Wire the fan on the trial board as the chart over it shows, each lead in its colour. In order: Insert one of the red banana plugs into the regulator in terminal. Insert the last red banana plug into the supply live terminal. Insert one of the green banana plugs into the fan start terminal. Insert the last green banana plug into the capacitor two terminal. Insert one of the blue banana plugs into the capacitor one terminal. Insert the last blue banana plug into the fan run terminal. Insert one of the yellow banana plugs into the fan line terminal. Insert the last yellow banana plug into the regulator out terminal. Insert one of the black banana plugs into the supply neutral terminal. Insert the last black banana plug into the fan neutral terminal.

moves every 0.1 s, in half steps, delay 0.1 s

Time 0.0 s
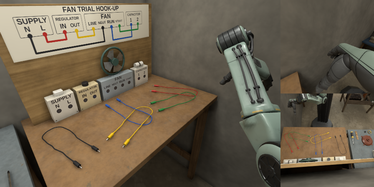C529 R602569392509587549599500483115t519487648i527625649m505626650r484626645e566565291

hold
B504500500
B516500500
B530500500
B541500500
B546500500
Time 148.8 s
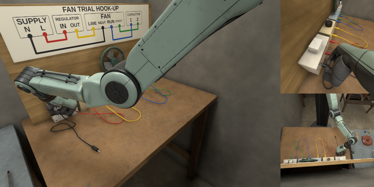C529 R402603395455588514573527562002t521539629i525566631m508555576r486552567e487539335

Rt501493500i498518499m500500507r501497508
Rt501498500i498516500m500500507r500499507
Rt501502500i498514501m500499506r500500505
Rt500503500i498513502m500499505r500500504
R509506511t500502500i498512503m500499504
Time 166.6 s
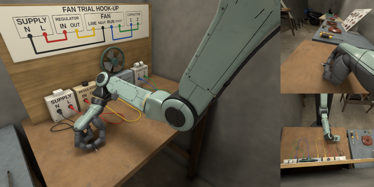C529 R449611352520591465413500451000t523543628i525568630m508554576r486552568e526559334

R510480536499534497500t501504498i501497499
R510486538499538497500t501505498i501495498
R510490538499538497500t501506497
R511492537501536498500t501507497i501494497
R511494537501536498500t501506497
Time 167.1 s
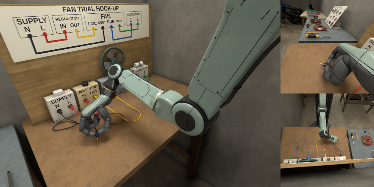C529 R452606362509591460402502483000t523543628i525568630m508554576r486552568e532561332

R510494538501538498500t500505498i500496498
R511496537498538499500t500506497i501495497
R511496537500536500500i501494497
R511496537501536498500i501495498
R511496537499538497500i501494498
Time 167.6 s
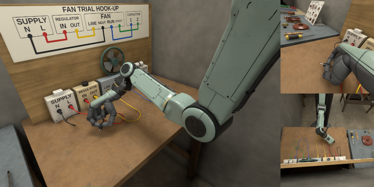C529 R454605372495591458402503518000t523543628i525568630m508554576r486552568e539563327

R511498537499538497500i501495498
R511498537501536498500t501505498i501496498
R510496536501536498500t501506497i501495497
R511496534498538499500i501494497
R511496537498538499500t501508496i501493496
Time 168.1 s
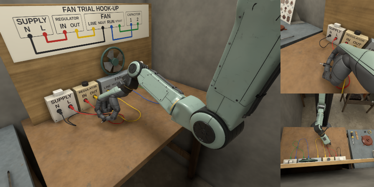C529 R457604383482591462415505552000t523543628i525568630m508554576r486552568e543564323

R511498537501538498500t500507497i501494497
R511496537501538498500t500506497i501495497
R510496536498536499500i501494497
R510496536498536499500t501507496i501493496
R511498534501538498500t501507497i501494497
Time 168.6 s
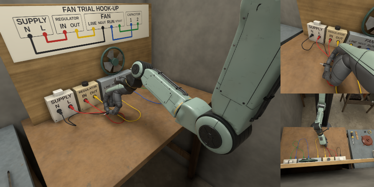C529 R459603393470590469439507579000t523543628i524568630m508554576r486552568e546564320

R511498534501538498500t501507496i501493496
R511498534498536499500t500506497i501494497
R510496536498536499500t500507496
R509496537500538500500t500504498i501496498
R510496536500538500500t500505497i501495497
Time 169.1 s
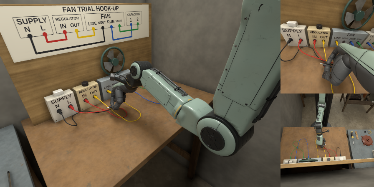C529 R462602404462590480470509595000t523543628i525568630m508554576r486552568e546564318

R511496534498538499500t500507497i501494497
R510496536498538499500t501506497i501495497
R510498536498538499500t501507497i501494497
R510498536500536500500i501493497
R509496537500536500500t501509496
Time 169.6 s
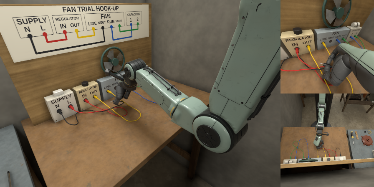C529 R465601414457590494506510599000t523543628i525568630m508554576r486552568e544564320

R510496536498538499500t500507497i501494497
R508496534498538499500t500506497i501495497
R507498536500538500500t500507497i501494497
R509496537500538500500t500508496i501493496
R509496537497536501500i502492496
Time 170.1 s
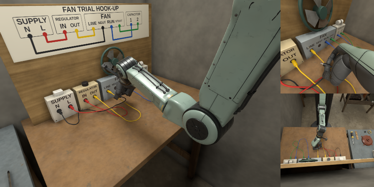C529 R467600425456590509541511590000t523543628i524568630m508554576r486552568e539563326

R506496538499536502500t501509496i502491496
R506496538500538500500
R505496539500538500500
R504496541500536500500
R503498538498534499500
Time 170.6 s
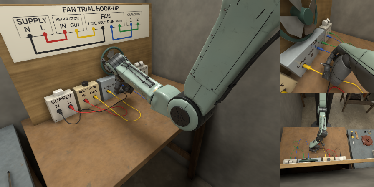C529 R469599437461589523570513570000t523543628i525568631m508554576r486552568e530560335

R498500535500528500500
R489504531500516500500
R486506524500508500500t501508496i501493496
R490504515t500505498i500495498
Rt500504498i500496498
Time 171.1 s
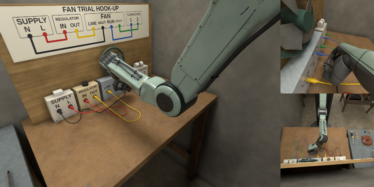C529 R467600445465589529582514556000t523543628i525568630m508554576r486552568e522555344

hold
hold
hold
hold
R491502510498498499500
R483506518498496499500
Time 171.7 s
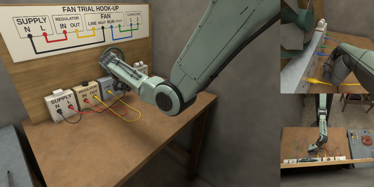C529 R467600446465589529582514556000t523543628i524568631m508554576r486552568e521554344

R487512515498496499500t500505498
R494516506
R496512502
R499506502
R499502502
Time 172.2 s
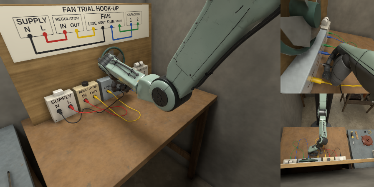C529 R464603448465590527581514558000t523543628i524568631m508554576r486552568e519552348

R498502503
R497500505
R497500505
R494500506
R494500506
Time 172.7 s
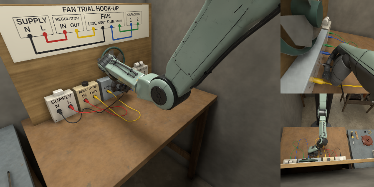C529 R463603449465590527581514558000t523543628i524568631m508554576r486552568e518552349

hold
R499498502
hold
R499500502
hold
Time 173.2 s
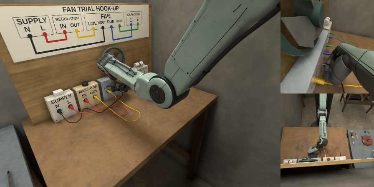C529 R463603450465590527581514558000t523543628i524568631m508554576r486552568e517551349

hold
R497500505503498502500t501506497i501495497m500500501
R494500508507498504500t502510495i502491495r500499501
R492498512t502515492i503487492
R488498514500498500500t503518490i503484490
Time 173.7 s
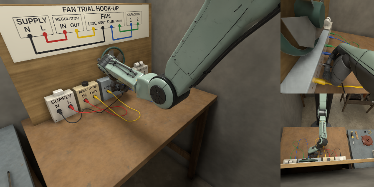C529 R462603451464589529580514559000t522543628i525568630m508554577r486552568e518551349

R487498515497496498500t503520489i503481488m500500499r500501500
R488498518497496498500t505522487i503478485r500501499
R490498515497494498500t506525485i503476483
R494498513498492499500t507527483i505474481
R498500511498494499500
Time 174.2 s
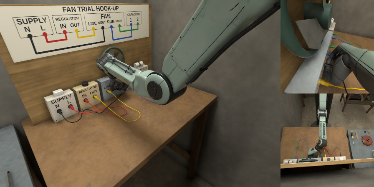C529 R460603453464590526578514561000t520544628i525568631m508554576r486552568e515549352

Rt507527483
Ri506475481
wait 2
R499500504
R504500501t506521488i505480487
Rt502508496i502493496
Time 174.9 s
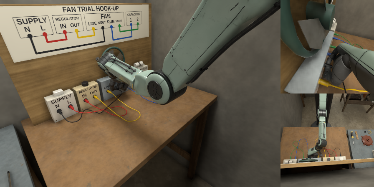C529 R460603454464590525576514563000t520544628i524568631m508554576r486552568e516549352

R504500501t499500500i500501500
Rt500499500
Ri499501500
Rt500499499i500501500
Rt500498499i500503500
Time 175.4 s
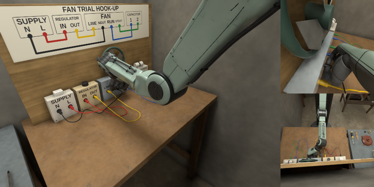C529 R460603454464590524576514563001t521541628i524569631m508554576r486552568e516550352

Rt500494500i499508500m500499504r500499503
Rt501490502i499510500m500498508r500499506
Rt501493501i498511500m500498509r500499506
Rt501498500i498510500m500500507r500499507
Ri498509501m500501506r500499505
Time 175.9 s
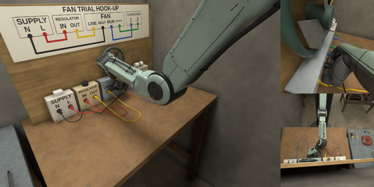C529 R460603453464590525576513563012t521532629i524575629m508551584r486551573e516550352

R506502502499500502500t501502500i499508502r500498505
Ri498508502
R506502502t500498500i498510502m500500501
R510496500t500494500i498515501
R517486492t500490501i497519501
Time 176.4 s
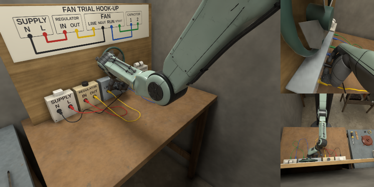C529 R460602453464590525576513564014t522533629i523580629m508552589r486548579e516550351

R527472477499498502500t499489503i496522503
R536460461499492504500t498491505i496520506
R535454449503486509500t499495504i499502505
R535456441505480513500t499498502i501492502
R534460439504474515500i501489500
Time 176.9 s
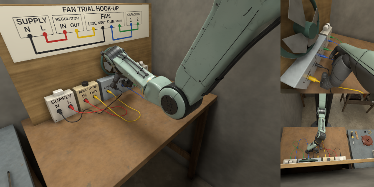C529 R468592443458588523570515569038t521520634i520602636m508552589r486548579e525556343

R535462434503470517500i501493500
R537462431504468519500
R538462429503468521500i500499500
R534462431503470521500
R530466438502472518500
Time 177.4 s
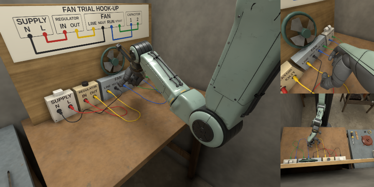C529 R477581424439578512545522586034t520520634i521593635m508552589r486548579e543564324

R524472451500478514500
R518480466499484509500
R512488479498490506500
R505494489
hold
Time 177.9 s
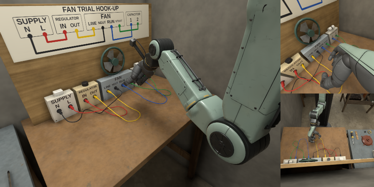C529 R482575414430572502529526592034t520520634i521593635m508552589r486548579e550565313

hold
hold
hold
hold
hold
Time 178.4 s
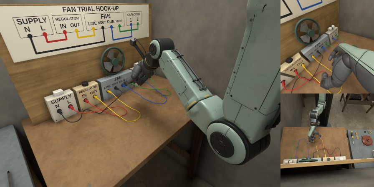C529 R482575413430572501529526592034t520520634i521593635m508552589r486548579e550565313

hold
hold
hold
hold
hold
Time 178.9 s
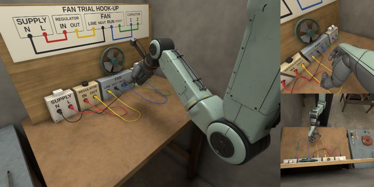C529 R482575413430572501529526592034t520520634i521593635m508552589r486548579e550565313

done
